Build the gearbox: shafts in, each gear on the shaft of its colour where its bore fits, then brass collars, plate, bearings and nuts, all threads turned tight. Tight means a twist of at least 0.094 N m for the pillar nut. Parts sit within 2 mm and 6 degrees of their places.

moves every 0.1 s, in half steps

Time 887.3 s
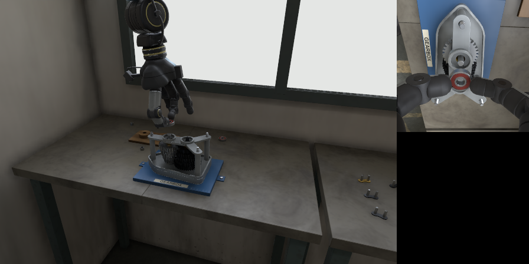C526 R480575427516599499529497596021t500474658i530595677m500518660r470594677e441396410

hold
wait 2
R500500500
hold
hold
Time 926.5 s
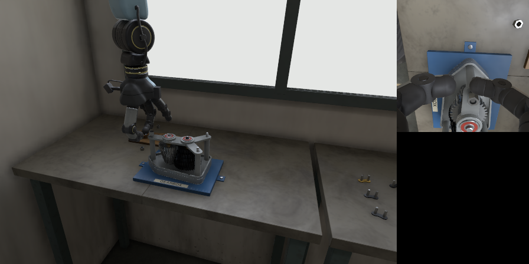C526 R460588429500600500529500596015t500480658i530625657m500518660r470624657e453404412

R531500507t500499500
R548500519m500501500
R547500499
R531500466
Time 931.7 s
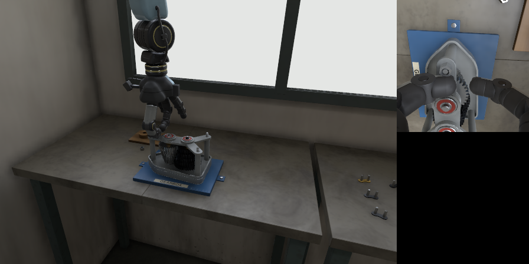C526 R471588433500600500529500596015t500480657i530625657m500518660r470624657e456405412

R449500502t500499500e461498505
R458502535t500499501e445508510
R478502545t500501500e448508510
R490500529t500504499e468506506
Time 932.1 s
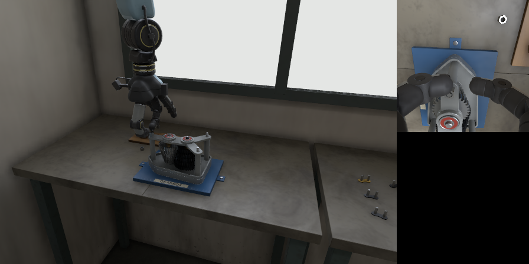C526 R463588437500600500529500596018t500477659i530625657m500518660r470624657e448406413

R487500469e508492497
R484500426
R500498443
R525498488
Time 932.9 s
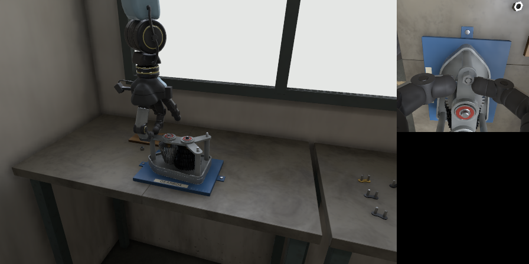C526 R468588427500600500529500596018t500480658i530625657m500521661r470624657e459404411

R520500510
R517500559
R498500550
R478500507
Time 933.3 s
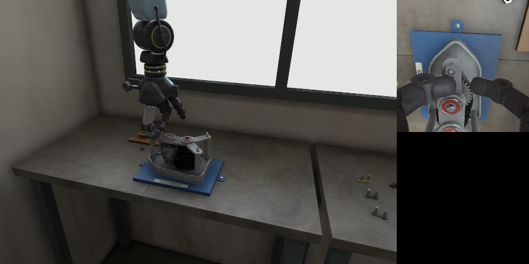C526 R471588433500600500529500596016t500479658i530625657m500519660r470624657e457405412

R470498489
R470500497
R477500501
R491500495
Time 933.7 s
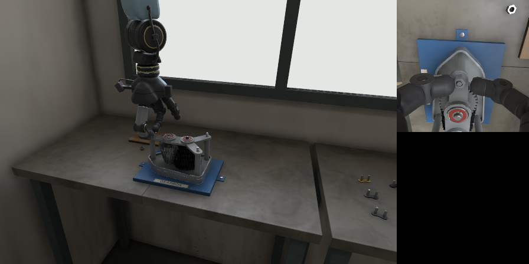C526 R466588431500600500529500596017t500478658i530625657m500519660r470624657e455405412

Rt500501499
hold
hold
hold
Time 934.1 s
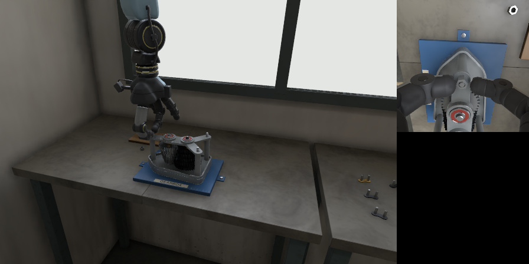C526 R466588431500600500529500596016t500479658i530625657m500519660r470624657e455405412

R499492499
R499486499500494500500
R499488499500460500500
R500496500500424500500
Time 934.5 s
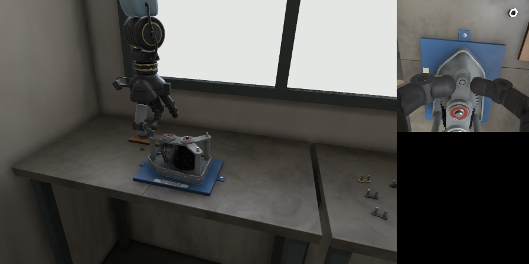C526 R466586430500600500519500598016t500479658i530625657m500519660r470624657e455403411

R500500500499402501500
R500500500499406501500
R499500499500438500500
R500500500
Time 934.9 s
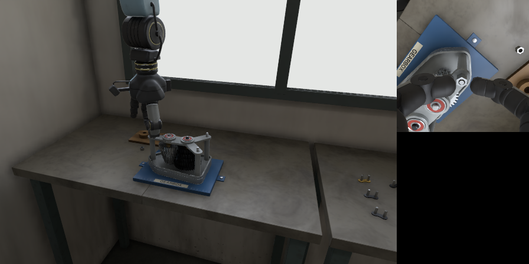C526 R466586430500600500460500592016t500479658i530625657m500519660r470624657e458403411

hold
Rt500501500m500498500
Rt500504500m500495500
hold
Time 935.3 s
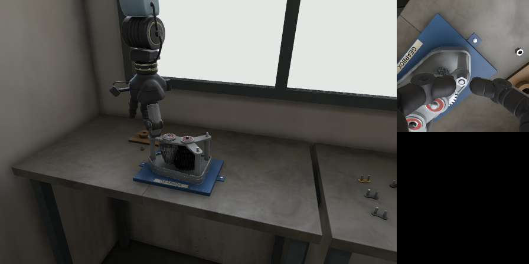C526 R466586431500600500459500591014t500480658i530625657m500517660r470624657e458403411

Rt500504500m500495500
Rt500504500m500495500
Rm500495500
Rt500498500m500495500
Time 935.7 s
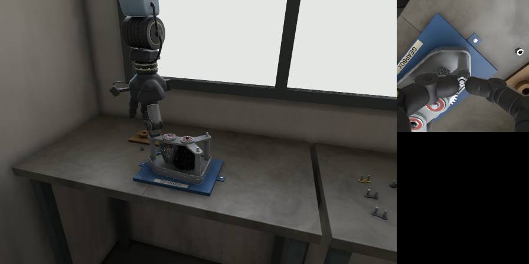C526 R466586430500600500459500591005t500483658i530625657m500512661r470624657e458403411

Rt500502498i500499501m500495497r500499501
Rt500507495i500493506m500487491r500496504
Rt500513492m500481486r500493505
R501500499500504500500t500514492i500493506m500479485r500492506
R501500499500530500500t500515492i500492506m500478485r500492506
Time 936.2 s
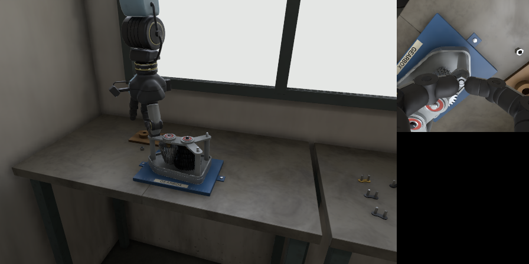C526 R466586431500600500460500592005t500483658i530619662m500512661r470618662e458403411

R501500499500560500500i500492506m500477485r500492505
R501500499500576500500i500492506r500492505
R501500499500580500500i500492505m500477484r500492505
R501500499500580500500i500492505r500493504e480502504
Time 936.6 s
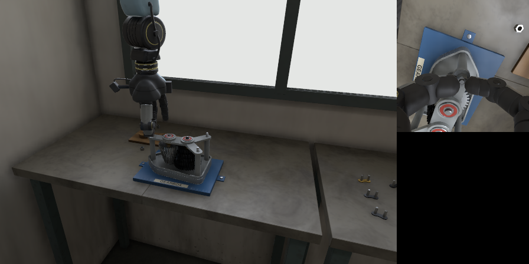C526 R466586431500600500506500600005t500484658i530610669m500512661r470609668e456403411

R501500499501574499500i500493504r500494504
R499500499501548499500i500492504r500494504
R499502499500520500500
Ri500494503r500494503
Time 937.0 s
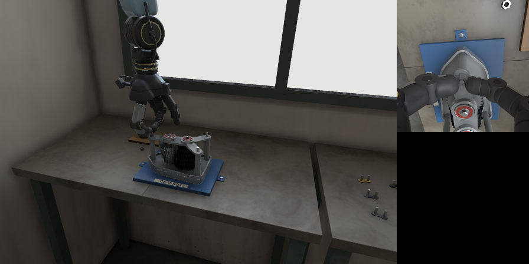C526 R466586431500600500540500592006t500483659i530602673m500513661r470603672e453403412

Ri500494502r500493504
hold
Rt500508496i500499500m500487493r500499501
R500500497t500500501i500504499m500499500r500504498
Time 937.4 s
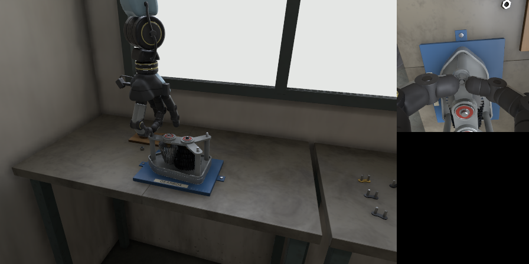C526 R466586431500600500540500591006t500483659i530595676m500513661r470596675e453403412

Rt500499500m500501500
Ri500503499
Rt500498500m500501500
Rt500498500m500501500
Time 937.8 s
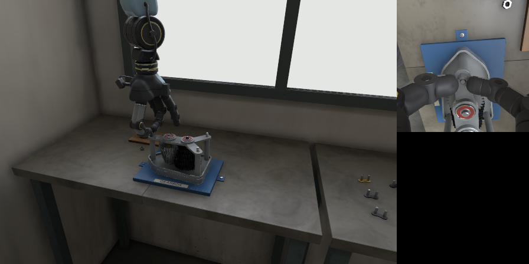C526 R466586430500600500540500591009t500482659i530599674m500514662r470601673e453403412

Rt500495500i500502499m500506500r500502499
Rt500496499i500513492m500506499r500513492
Rt500498499i500516490m500504499r500518489
Ri500516489m500501499r500518488
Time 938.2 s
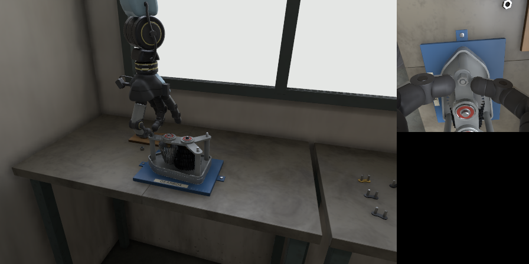C526 R466586430500600500540500592017t500479658i530611667m500519661r470614665e453403412

Ri500514490m500499499r500512491
Ri500510492r500507494
Ri500507494
R500498500i500504497r500503497
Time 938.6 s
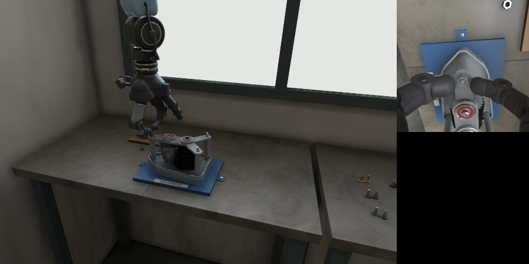C526 R466586430500600500540500592017t500479658i530623658m500519660r470623658e453403412

R500486506500494500500t500497500m500503500
R499468513500484497500t500496500m500504500
R496464534501466496500
R493476561501446493500e431496504
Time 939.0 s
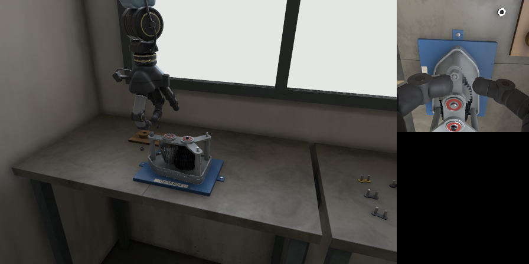C526 R465580435502600501525499597023t500476658i530625657m500522660r470624657e449399411

R494494581500434492500
R491506587501428490500
R493514585504428490500
R494520581505430491500
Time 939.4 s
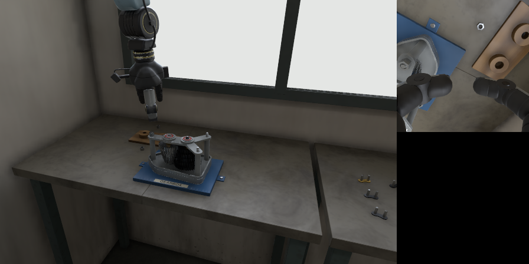C526 R464582452507600504475498597024t500475658i530625657m500523660r470625657e438404413

R494526581507430493500
R492532580507430493500
R494536578508430494500
R493538575508428497500
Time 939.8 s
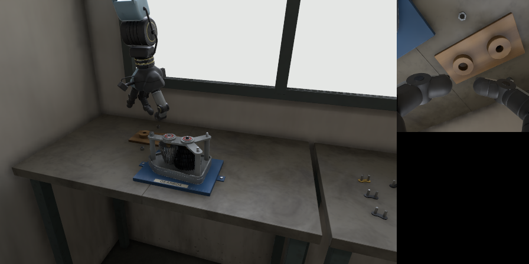C526 R463588469508599512431497572024t500475658i530625657m500523660r470625657e440413416

R495538577510428498500
R495538577510430498500
R495538577511430499500
R495538577511430502500
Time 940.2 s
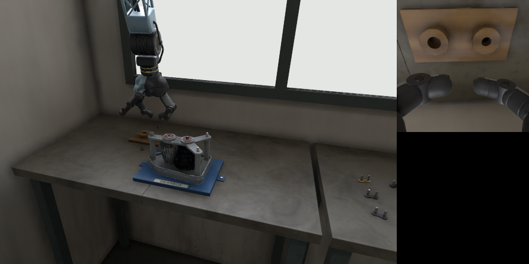C526 R461596485502598520405496529024t500475658i530625657m500523660r470625657e452424418

R496540575511428502500
R495540577510428504500e597586489
R493536572510434504500e589592486
R496530561509446505500e577588484
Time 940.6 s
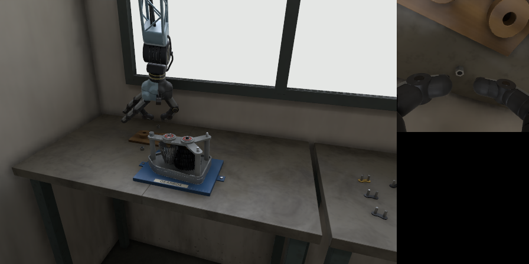C526 R460604500490597523402494481024t500475658i530625657m500523660r470625657e470440416

R500520541509464505500
R501508520504482504500
R499502504
hold
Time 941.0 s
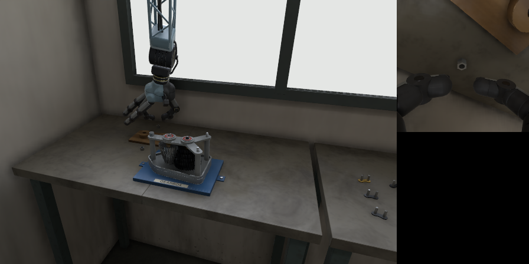C526 R460606504485596524405493469024t500475658i530625657m500523660r470625657e477449414

hold
R500516497501500501500
R499532499501498501500
R497540497500498500500
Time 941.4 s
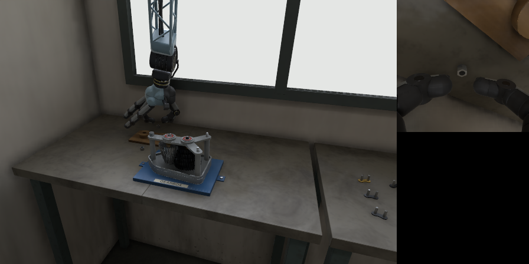C526 R460610503484596524405493468024t500475658i530625657m500523660r470625657e477453414

R499534499
R500518500
R500508497
R501498501
